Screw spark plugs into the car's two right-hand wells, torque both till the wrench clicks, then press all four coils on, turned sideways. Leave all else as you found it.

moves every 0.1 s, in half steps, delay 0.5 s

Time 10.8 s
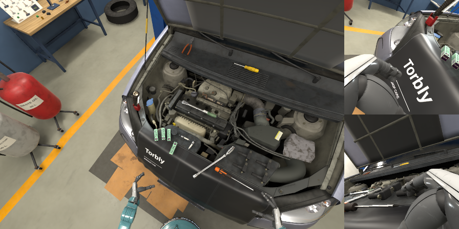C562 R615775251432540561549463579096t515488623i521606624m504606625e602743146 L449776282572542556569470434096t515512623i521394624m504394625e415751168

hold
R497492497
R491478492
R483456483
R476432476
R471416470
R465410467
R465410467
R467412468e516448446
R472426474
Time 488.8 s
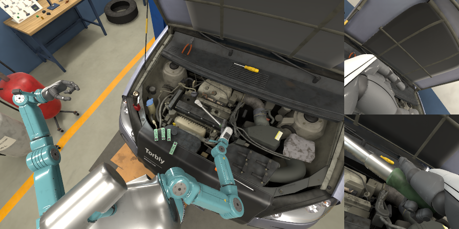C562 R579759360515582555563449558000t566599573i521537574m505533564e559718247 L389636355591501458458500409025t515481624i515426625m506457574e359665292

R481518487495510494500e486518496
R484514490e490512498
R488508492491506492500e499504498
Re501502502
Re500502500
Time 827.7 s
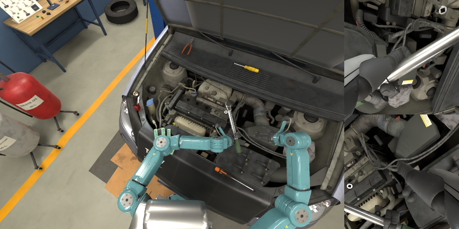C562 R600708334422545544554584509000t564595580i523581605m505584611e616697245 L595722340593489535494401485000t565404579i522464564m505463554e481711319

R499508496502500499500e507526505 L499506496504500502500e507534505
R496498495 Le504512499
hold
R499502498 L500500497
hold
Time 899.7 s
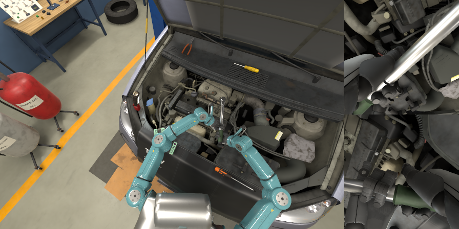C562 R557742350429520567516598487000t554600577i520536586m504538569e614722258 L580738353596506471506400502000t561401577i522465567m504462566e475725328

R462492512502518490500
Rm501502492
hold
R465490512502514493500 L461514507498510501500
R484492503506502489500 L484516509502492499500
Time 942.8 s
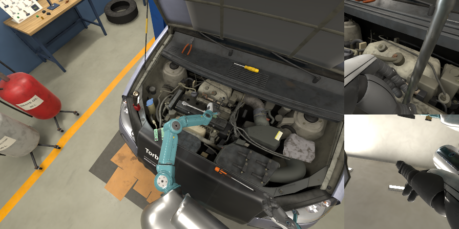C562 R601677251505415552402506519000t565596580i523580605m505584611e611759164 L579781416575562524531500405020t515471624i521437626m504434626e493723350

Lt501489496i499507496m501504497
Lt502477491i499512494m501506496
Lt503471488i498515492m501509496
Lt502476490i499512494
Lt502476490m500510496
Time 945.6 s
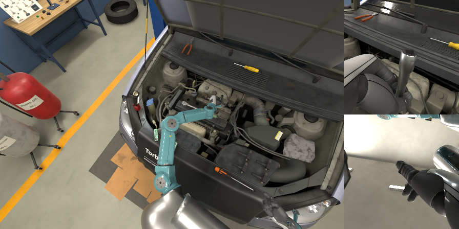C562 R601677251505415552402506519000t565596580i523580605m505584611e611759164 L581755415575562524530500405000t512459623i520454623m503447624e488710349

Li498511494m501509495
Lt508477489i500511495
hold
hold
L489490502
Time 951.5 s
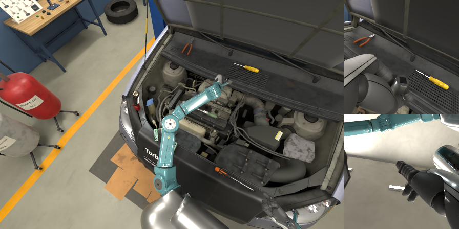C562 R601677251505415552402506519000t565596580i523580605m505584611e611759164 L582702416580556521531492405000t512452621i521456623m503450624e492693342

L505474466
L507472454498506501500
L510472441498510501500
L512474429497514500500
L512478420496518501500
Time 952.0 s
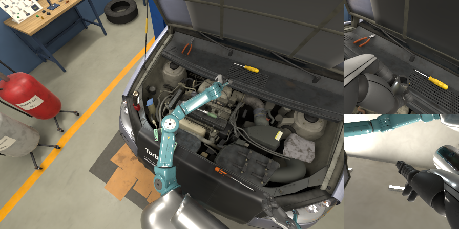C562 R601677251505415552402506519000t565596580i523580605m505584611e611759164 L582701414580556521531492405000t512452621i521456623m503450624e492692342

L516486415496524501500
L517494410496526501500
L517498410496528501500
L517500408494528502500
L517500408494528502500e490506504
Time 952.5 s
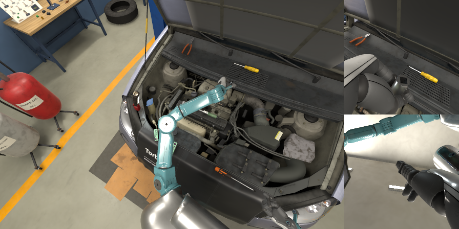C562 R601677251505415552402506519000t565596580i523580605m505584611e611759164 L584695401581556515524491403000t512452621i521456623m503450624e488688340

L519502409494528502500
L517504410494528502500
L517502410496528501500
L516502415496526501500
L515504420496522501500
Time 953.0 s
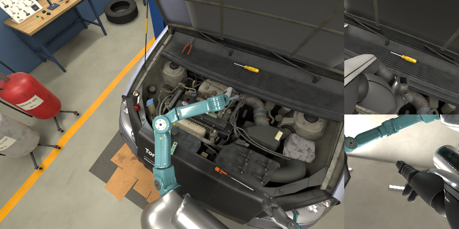C562 R601677251505415552402506519000t565596580i523580605m505584611e611759164 L589693377582557494502487401000t512452621i521456623m503450624e482687340

L516508427496518501500
L514510432497514500500
L511512443
L507512454500506500500
L507512465t510467478
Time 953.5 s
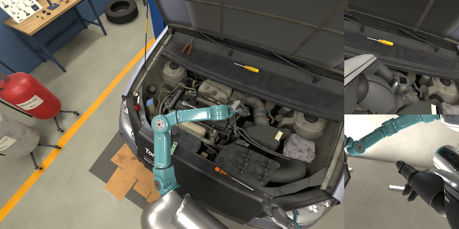C562 R601677251505415552402506519000t565596580i523580605m505584611e611759164 L594694352577557472478482404000t512452621i521456623m503450624e482687340

L503510473
L503506482
L502504487
hold
hold
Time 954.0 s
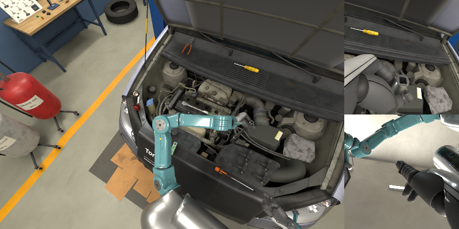C562 R601677251505415552402506519000t565596580i523580605m505584611e611759164 L597697335574556463468481407000t512452621i521456623m503450624e483685339

Lm503513492
Lt511467478i497518490m502513493
hold
hold
L502500496i497520489
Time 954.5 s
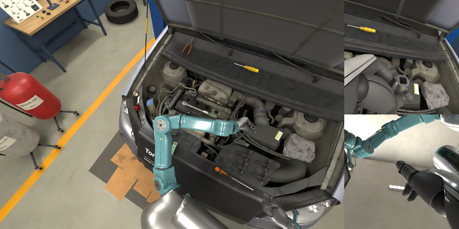C562 R601677251505415552402506519000t565596580i523580605m505584611e611759164 L598699331573556462467480408000t512452621i521456623m503450624e484684338

L506502489
L510506481e514500498
L513508475
L514510477
L510512481t509467478
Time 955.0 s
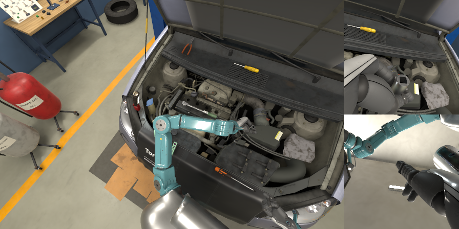C562 R601677251505415552402506519000t565596580i523580605m505584611e611759164 L598699331573556462467480408000t513452621i521455624m507449625e484684338

L501516486502504499500
L491516489503508497500
L475514487508520493500
L462508480513532491500
L449506475516540488500
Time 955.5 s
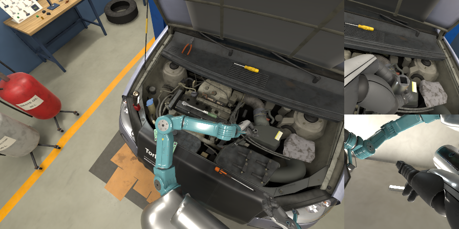C562 R601677251505415552402506519000t565596580i523580605m505584611e611759164 L601701326573556462467480408000t513452621i521454624m507448626e487684338

L444504472519546486500
L444506472521548484500
L444508472522548486500
L444512472525548489500
L444514472526546490500
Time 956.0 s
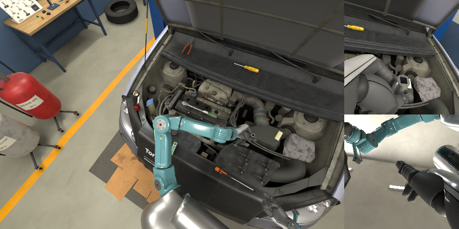C562 R601677251505415552402506519000t565596580i523580605m505584611e611759164 L597705322570555455454487412000t513452621i521454624m507448626e482688341

L445518474525546489500
L445522474525548489500
L445524474525550489500
L446526475525548489500
L446528475523548490500
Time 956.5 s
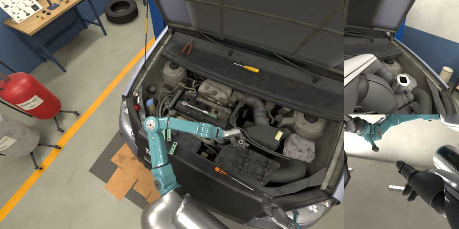C562 R601677251505415552402506519000t565596580i523580605m505584611e611759164 L582707314555558439422509438000t513452621i521454624m507448626e468702345

L446530475520550493500
L449534475517550495500
L451536477514550498500
L453538477514550501500
L455540479515550505500
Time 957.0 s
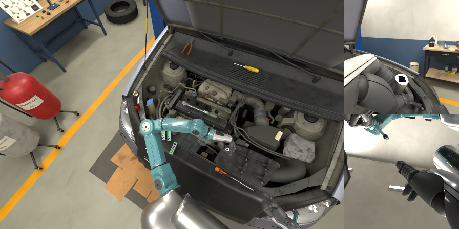C562 R601677251505415552402506519000t565596580i523580605m505584611e611759164 L566714307534568435406528479000t513452621i521455624m507449626e460713346

L456544480516548510500i497519489
L457548482518544511500
L459550483519540513500i497518490
L459550483519536515500e525498507
L463552482516530512500e518504505
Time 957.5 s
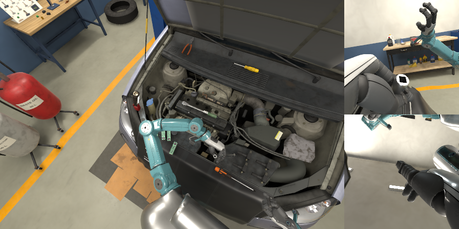C562 R601677251505415552402506519000t565596580i523580605m505584611e611759164 L552723300509577437409531525000t513452621i521455624m507448626e459716346

L466556482515524508500
L469558482511518504500
L471558483510512502500
L476560484507508499500t508468478
L477562486504506499500
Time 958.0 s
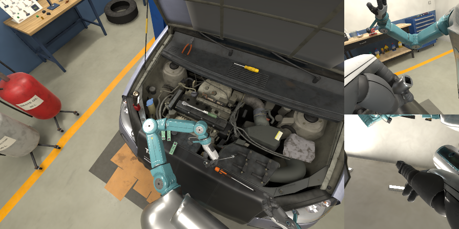C562 R601677251505415552402506519000t565596580i523580605m505584611e611759164 L540736296479585452423516562000t513451621i521455624m507448626e464714347

L478562487503506497500
L482562489503504497500m498515491
L486558491503504497500
L489552494502502496500
L493548495502502496500e494502500
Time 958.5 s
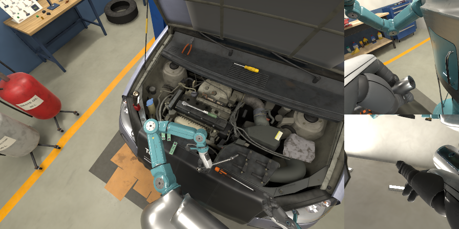C562 R601677251505415552402506519000t565596580i523580605m505584611e611759164 L531752292470589465433507574000t513451621i521455624m507448626e463717348

L493546495503502497500e500498503
L495542497503502497500e504498502
L496540498503502497500e504500502
L496528498
L497518497502502499500
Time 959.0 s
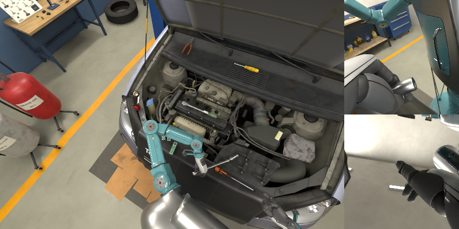C562 R601677251505415552402506519000t565596580i523580605m505584611e611759164 L527768289471590468436507577000t513451621i521455624m505448625e460722347

L499510498
hold
hold
hold
hold
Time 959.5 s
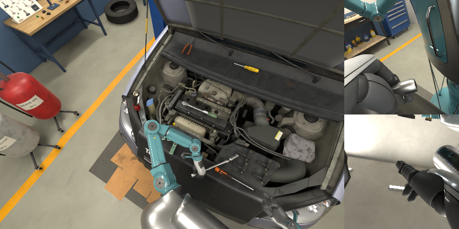C562 R601677251505415552402506519000t565596580i523580605m505584611e611758164 L526779288472591470438506578000t513451621i521455624m505448625e461721347

L501498502500496500500
L501498504500492500500
L500498506500486500500
L499498508500480500500
L499498508500476500500
L498498510500476500500
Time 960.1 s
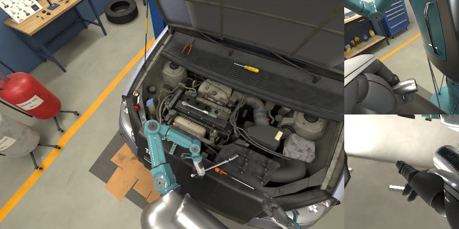C562 R601677251505415552402506519000t565596580i523580605m505584611e611759164 L525780288472591470438506578000t513451621i521456624m505448625e462721348

L501498510500476500500
L501498510500478500500
L504500510500482500500
L506500510500486500500
L511500509500492500500
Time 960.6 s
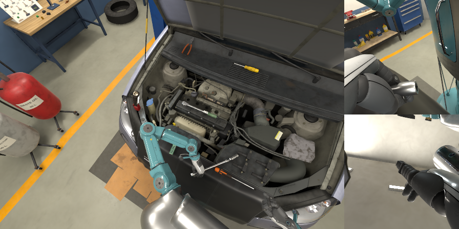C562 R601677251505415552402506519000t565596580i523580605m505584611e611759164 L526780290478591466426506567000t513451620i521456624m505448625e454725345

L512500508502494499500
L511502506
L507500505500498500500
Lt508471482i496523486
hold
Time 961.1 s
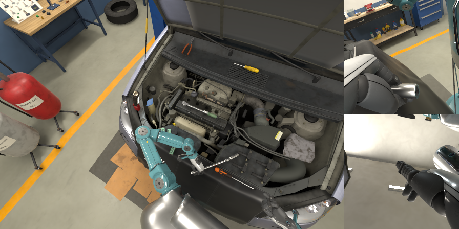C562 R601677251505415552402506519000t565596580i523580605m505584611e611759164 L527780292483591463416507554000t513451620i521456624m505448625e447730342

hold
L500500500
hold
hold
hold
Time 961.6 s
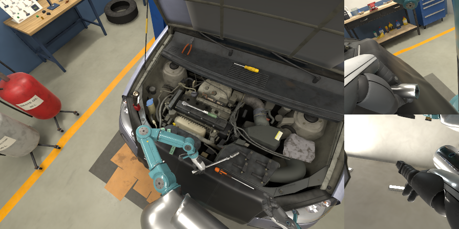C562 R601677251505415552402506519000t565596580i523580605m505584611e611759164 L529780294484592463415507552000t512451621i521456623m505448625e448729342

hold
L497500500
L493502498
L492504497
L492504497
L492504497
L493506498
L494508500
L497508500
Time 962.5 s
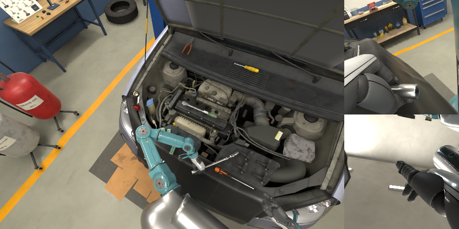C562 R601677251505415552402506519000t565596580i523580605m505584611e611759164 L528781293484592463415507552000t512451621i521457623m505448625e447730342

L499510498
L500510500
L500498503
hold
L501498502
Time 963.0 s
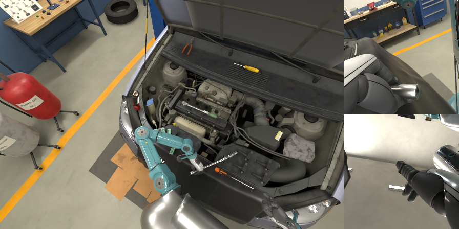C562 R601677251505415552402506519000t565596580i523580605m505584611e611759164 L526782293484592463415507552000t512451621i521457623m505448625e445731341

hold
hold
hold
L500500500t507473484i497519488m500512493
Lt505492496i499502498m500500498
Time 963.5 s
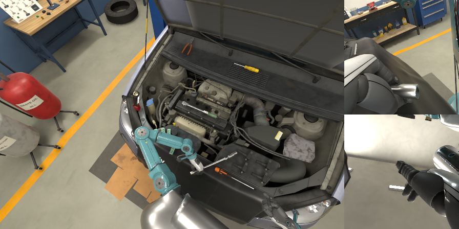C562 R601677251505415552402506519000t565596580i523580605m505584611e611759164 L526783293484592463415507552000t512451621i521457623m505448625e445731341

Lt503520504i502480503m499484500
Lt503532504i502466503m499480500
Lt504537504i501471502m499482500
Li499480500m499485500
Lt500508500i498494499m499493500
Lt500499500m500497500
Li500501500
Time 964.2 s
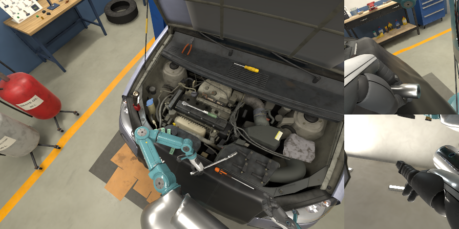C562 R601677251505415552402506519000t565596580i523580605m505584611e611759164 L526783293484592463415507552000t512452620i521453623m505444625e445731341

hold
hold
hold
Lt499500500
hold
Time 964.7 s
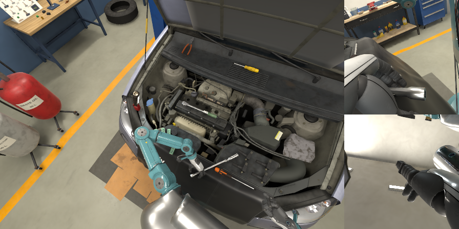C562 R601677251505415552402506519000t565596580i523580605m505584611e611759164 L526782293484592463415507552047t516485624i521422625m504423625e445731341

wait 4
L500498500
L500492503
L501482504
L502472506
L502462506
L504458507
L505456512500498500500
L507454517502494499500
L511450528503486495500
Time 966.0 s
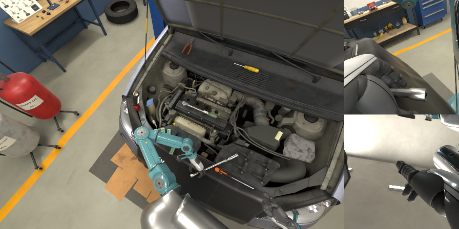C562 R601677251505415552402506519000t565596580i523580605m505584611e611759164 L526781293484592463415507552046t515484624i521423625m504423625e445731340

L518446542508476491500
L525444555512468487500
L528442563514462483500
L530440567514458483500
L531440569514456483500
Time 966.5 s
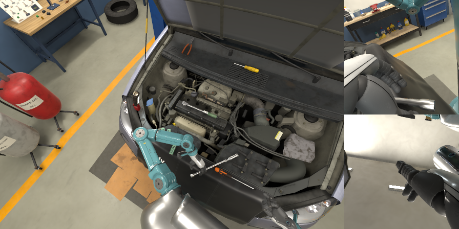C562 R601677251505415552402506519000t565596580i523580605m505584611e611759164 L527770296486592463414507551046t515484624i521423625m504423625e444732340

L531442569515456481500
L532442567517458483500
L532440567517458483500
L534440566515456481500
L532442567515456481500
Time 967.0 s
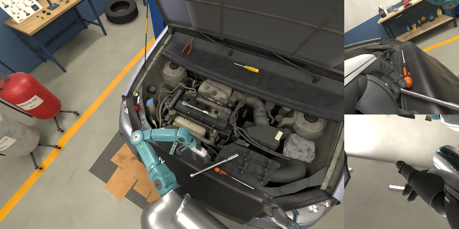C562 R601677251505415552402506519000t565596580i523580605m505584611e611759164 L534755311507596472404514524046t515484624i521423625m504423625e441736337

L532442567517458483500
L533442565517458483500
L533446562515460481500
L529454554514464483500
L521466540511472488500
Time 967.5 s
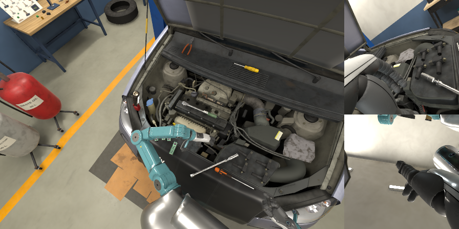C562 R601677251505415552402506519000t565596580i523580605m505584611e611759164 L544739330530595493405529489046t515484624i521423625m504423625e442733339

L514478525508482493500
hold
hold
hold
hold
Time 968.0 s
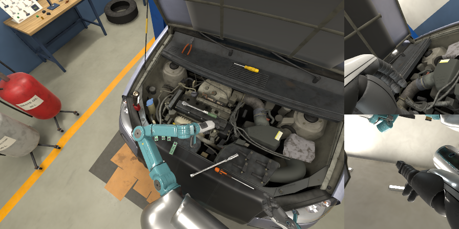C562 R601677251505415552402506519000t565596580i523580605m505584611e611759164 L552724347543588519421547461046t515484624i521423625m504423625e448725342

hold
hold
L500502500
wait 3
Rt501499500i500501501
Rt509485509i498505509m500492498
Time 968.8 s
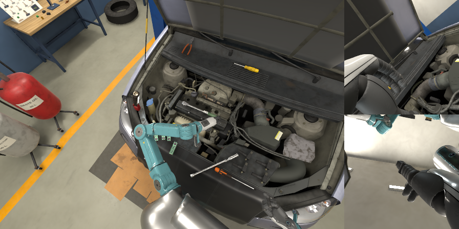C562 R601677251505415552402506519000t565596580i523580605m505584611e611759164 L554721351543587525425550457046t515484624i521423625m504423625e450722343

Rt509455529i496514518m500476489
Rt487426541i494520516m500467477
Rt446411533i494515509m501470472
Rt448435516m501484479
Rt462464501i498503500
Rt486485497m501498493
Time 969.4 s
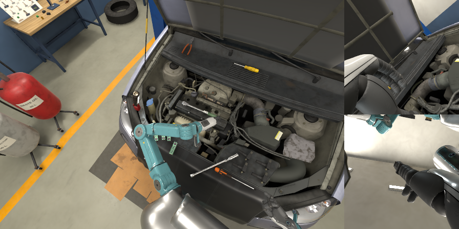C562 R601677251505415552402506519000t570588585i522584612m505579610e611759164 L554721351543587525425550457046t515484624i521423625m504423625e450722343

Rt492494498i500502499m500499495
R507500499497502503500t496506500i500496501
R526496499494504511500t498505501i500491501
R550494496489510521500t499506501
R583490491479516534500t500504501i500495501
